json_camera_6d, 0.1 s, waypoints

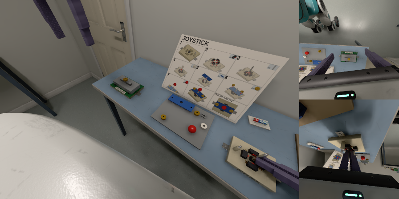R 377 208 345, -34 -20 92, -91 31 -27, 8. L -241 -198 326, 0 66 75, -89 -34 30, 128. Base. Camera 444, 0 -66 -75
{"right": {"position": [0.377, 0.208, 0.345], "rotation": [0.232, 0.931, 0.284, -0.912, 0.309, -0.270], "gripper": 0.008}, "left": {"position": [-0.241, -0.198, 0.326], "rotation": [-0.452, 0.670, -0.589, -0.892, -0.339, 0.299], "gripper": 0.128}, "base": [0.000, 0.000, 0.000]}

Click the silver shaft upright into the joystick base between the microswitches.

{"right": {"position": [0.377, 0.207, 0.344], "rotation": [0.233, 0.931, 0.280, -0.911, 0.310, -0.272], "gripper": 0.018}, "left": {"position": [-0.241, -0.198, 0.326], "rotation": [-0.452, 0.670, -0.589, -0.892, -0.339, 0.299], "gripper": 0.128}, "base": [0.000, 0.000, 0.000]}
